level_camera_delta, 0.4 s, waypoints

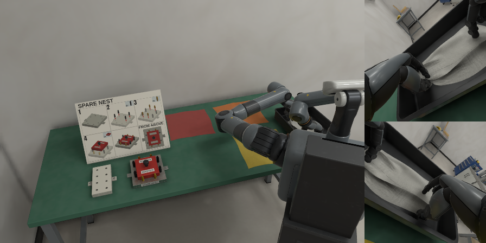R 593 937 1134, 2 100 1, 97 -2 22, 31, tips 17 14 123, 26 78 125, 6 44 75, -13 40 67. L 553 939 1315, 0 100 0, -97 0 -23, 0, tips 17 -38 122, 24 -55 123, 6 -44 65, -13 -42 58. Base. Camera 1778, -3 58 82, 100 6 0

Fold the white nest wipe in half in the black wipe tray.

R515502504500500499499t500501500i501500500m500500500r500500500 L511497503t501497499i500502499m500500500r500500500 B500500500
